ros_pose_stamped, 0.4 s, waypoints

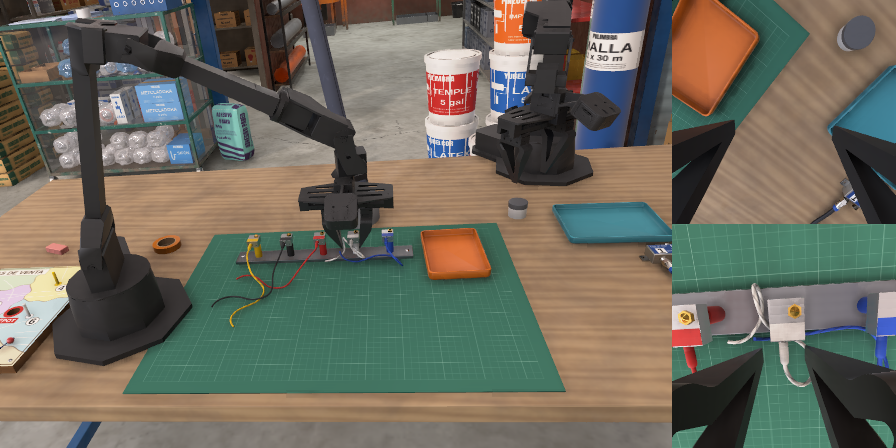R 152 -96 46, -9 4 -100, 55 83 -1, 28. L 282 179 141, -3 -3 -100, -4 100 -3, 66. Camera 812 -440 484, -79 38 -47, 48 87 -9
right_pose: {position: {x: 0.1517, y: -0.0960, z: 0.0457}, orientation: {x: -0.287, y: -0.957, z: -0.008, w: 0.048}}
right_gripper: {position: 0.0282}
left_pose: {position: {x: 0.2816, y: 0.1791, z: 0.1414}, orientation: {x: 0.018, y: -1.000, z: 0.014, w: 0.017}}
left_gripper: {position: 0.0660}

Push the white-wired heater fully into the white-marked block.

right_pose: {position: {x: 0.1516, y: -0.0958, z: 0.0451}, orientation: {x: -0.288, y: -0.956, z: -0.009, w: 0.048}}
right_gripper: {position: 0.0000}
left_pose: {position: {x: 0.2816, y: 0.1791, z: 0.1414}, orientation: {x: 0.018, y: -1.000, z: 0.014, w: 0.018}}
